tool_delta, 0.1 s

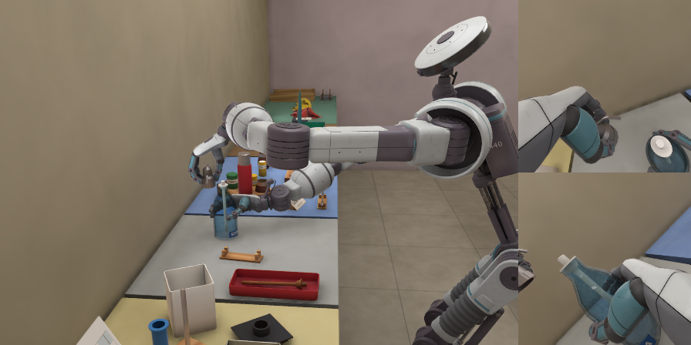R -172 749 1789, -66 23 -71, -73 -1 68, 74, tips 26 11 153, 32 105 154, 7 107 155. L -205 567 1712, 0 100 0, 100 0 8, 35, tips 22 -30 153, 31 -84 154, 5 -87 155. Base. Camera 848, -1 31 95, 100 3 0

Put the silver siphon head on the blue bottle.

R490500502500500502485t499540494i498474498m499488498 L540519500500500500485t502470491i499517495m501515495 B500500500
